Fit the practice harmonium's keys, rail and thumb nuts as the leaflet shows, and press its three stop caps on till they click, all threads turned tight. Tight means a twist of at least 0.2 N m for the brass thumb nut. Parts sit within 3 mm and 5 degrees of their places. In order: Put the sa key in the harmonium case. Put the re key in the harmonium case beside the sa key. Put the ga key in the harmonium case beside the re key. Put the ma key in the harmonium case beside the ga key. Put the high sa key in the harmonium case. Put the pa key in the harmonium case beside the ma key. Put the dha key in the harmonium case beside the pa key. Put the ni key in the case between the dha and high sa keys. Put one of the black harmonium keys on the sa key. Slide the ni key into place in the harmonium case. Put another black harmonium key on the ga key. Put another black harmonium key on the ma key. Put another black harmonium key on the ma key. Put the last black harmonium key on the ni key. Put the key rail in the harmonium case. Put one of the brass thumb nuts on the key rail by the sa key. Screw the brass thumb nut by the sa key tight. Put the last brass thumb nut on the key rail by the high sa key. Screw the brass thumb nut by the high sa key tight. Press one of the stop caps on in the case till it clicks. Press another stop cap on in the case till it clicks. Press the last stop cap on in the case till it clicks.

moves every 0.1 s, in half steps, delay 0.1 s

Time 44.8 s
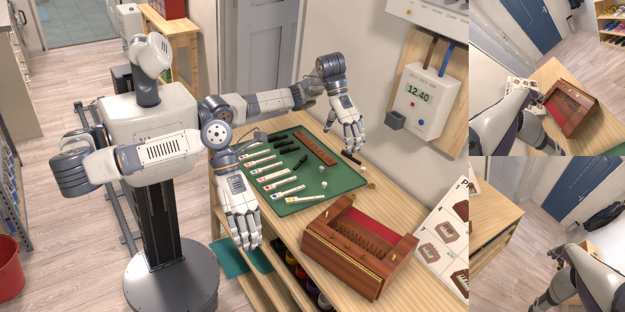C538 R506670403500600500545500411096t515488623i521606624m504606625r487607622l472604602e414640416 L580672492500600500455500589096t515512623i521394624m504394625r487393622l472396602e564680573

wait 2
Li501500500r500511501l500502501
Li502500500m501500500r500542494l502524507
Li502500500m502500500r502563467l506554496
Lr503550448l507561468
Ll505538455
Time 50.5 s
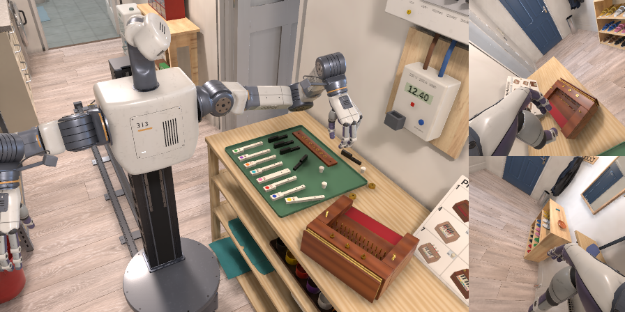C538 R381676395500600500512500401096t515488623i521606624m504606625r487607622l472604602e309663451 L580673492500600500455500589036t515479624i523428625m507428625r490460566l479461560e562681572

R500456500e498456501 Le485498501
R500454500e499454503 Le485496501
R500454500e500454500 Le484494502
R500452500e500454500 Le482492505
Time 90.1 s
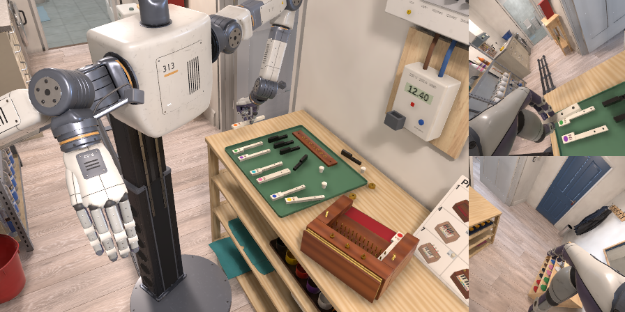C538 R456620360500600500553500415096t515488623i521606624m504606625r487607622l472604602e367607380 L515717592500600500561500421007t514467625i524446626m506443625r490458556l478459551e543597601

B501500524
hold
hold
hold
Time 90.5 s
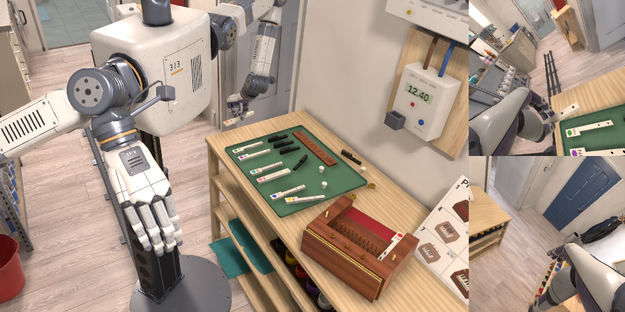C538 R468620361500600500560500420096t515488623i521606624m504606625r487607622l472604602e378607374 L507717597500600500567500426007t515467625i525445626m506443625r490458556l478459551e534597609

hold
hold
L506500493500496500500
L513500482500490500500
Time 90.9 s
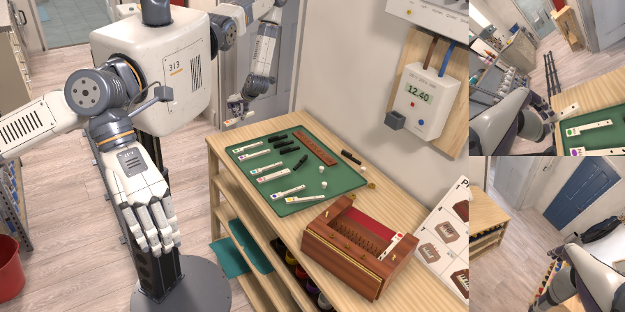C538 R468620361500600500560500420096t515488623i521606624m504606625r487607622l472604602e377607374 L508717597500600500567501426007t515467625i525445626m506443625r490458556l478459551e534597608

L528500461500476500500
L544498441500462500500
L560498417500450500500
L572498402501440502500
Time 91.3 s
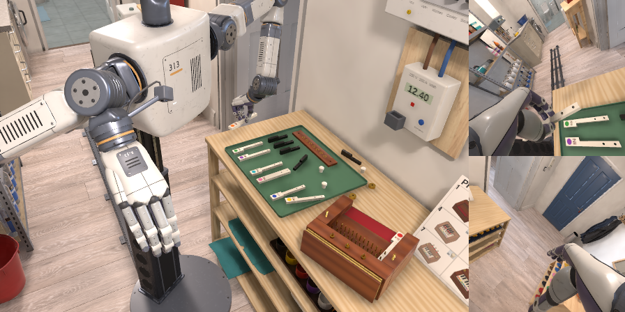C538 R468620361500600500560500420096t515488623i521606624m504606625r487607622l472604602e377607374 L513717590500600500578500437007t515467625i525445626m506443625r490458556l478459551e534598609

L578498391501434502500
L581498388500432500500
L583496387500430500500
L582496389500432500500
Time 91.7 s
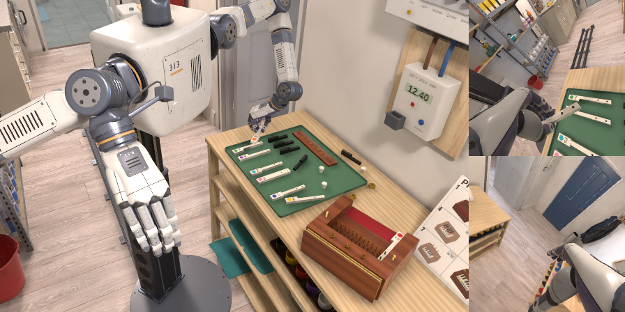C538 R468620361500600500560500420096t515488623i521606624m504606625r487607622l472604602e377607374 L529716569499600501597501478008t515467625i525445626m506443625r490458556l478459551e536607608

L580496390500432500500
L579498388500432500500
L580498390500432500500
L580496390500432500500
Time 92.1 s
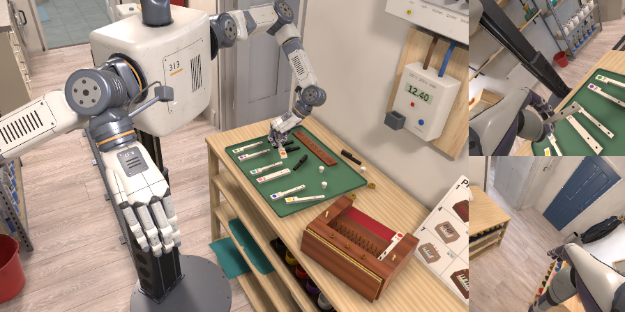C538 R468620361500600500560500420096t515488623i521606624m504606625r487607622l472604602e377607374 L545715546498600501596502527008t515467625i525445626m506444625r490458556l478459551e540620604

L582496389500430500500
L583498387500430500500e526544460
L581500388500430500500
L582498389499430498500
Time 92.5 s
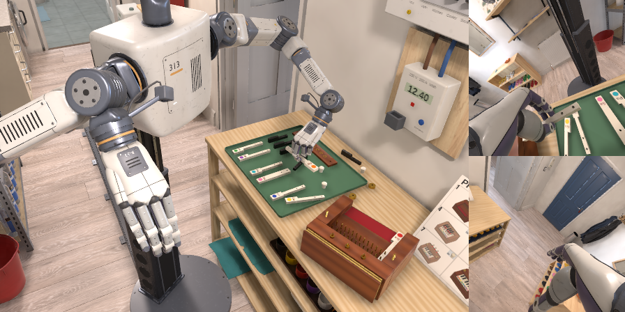C538 R468620361500600500560500420096t515488623i521606624m504606625r487607622l472604602e378607374 L562715523496600500573503569008t515467625i525445626m506444625r490458556l478459551e545631597

L580500390499430498500
L580500390499432498500
L582502389499432498500
L580502390499432498500
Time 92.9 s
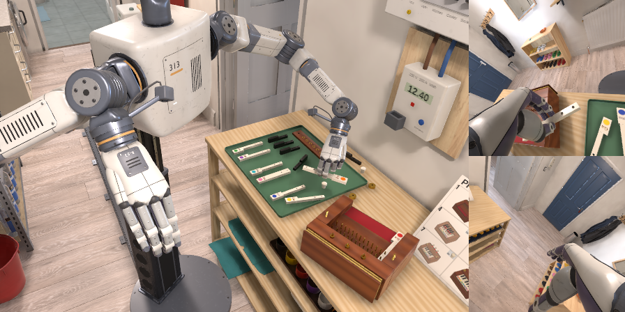C538 R468620361500600500560500420096t515488623i521606624m504606625r487607622l472604602e378607374 L579714500496600498531503595008t515467625i525445626m506444625r490458556l478459551e550640586

L581502388499430498500e532526426
L579502388499430498500
L582508389499430498500
L580520390500432496500
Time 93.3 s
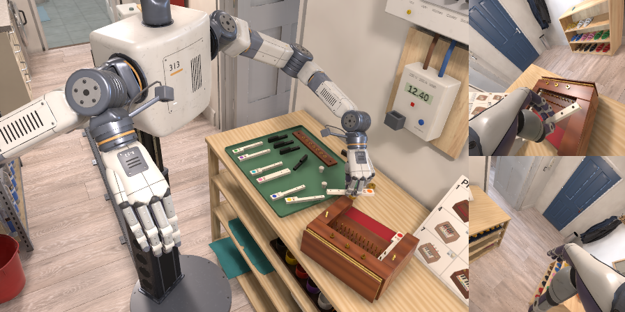C538 R468620361500600500560500420096t515488623i521606624m504606625r487607622l472604602e378607374 L596714477496600496483503598008t515467625i525445626m506444625r490457556l478459551e556646571

L576538396500436496500
L567552406500442496500
L552562429500454496500
L537562452500468496500
